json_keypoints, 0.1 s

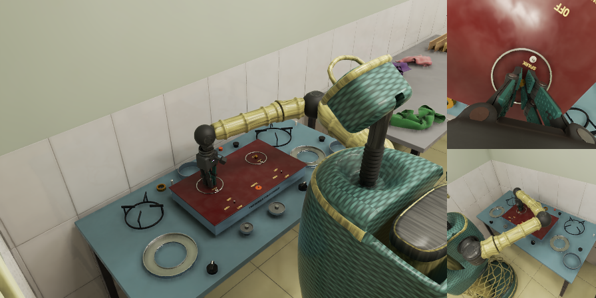R 720 54 99, 0 0 -100, -26 97 0, 10. Base. Camera -328 694 1080, 68 -47 -56, -60 -80 -6
{"arm": {"points": [720.3, 54.3, 219.4, 724.4, 39.5, 99.5, 716.5, 68.9, 99.4]}, "base": [0.0, 0.0, 0.000]}

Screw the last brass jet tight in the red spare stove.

{"arm": {"points": [719.9, 54.7, 219.3, 717.6, 41.3, 99.3, 722.4, 67.9, 99.3]}}
